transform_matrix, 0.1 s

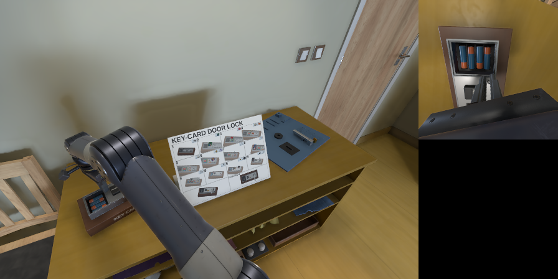R 643 187 90, -1 0 -100, 92 39 -1, 11. Base. Camera 13 107 734, 64 -43 -64, -55 -83 0
matrix: -0.394 0.919 -0.005 0.643 0.919 0.394 -0.003 0.187 -0.001 -0.006 -1.000 0.090; gripper: 0.011
base: 0.000 0.000 0.000

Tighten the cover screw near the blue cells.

matrix: 0.063 0.998 -0.007 0.646 0.998 -0.063 -0.002 0.188 -0.002 -0.007 -1.000 0.089; gripper: 0.009
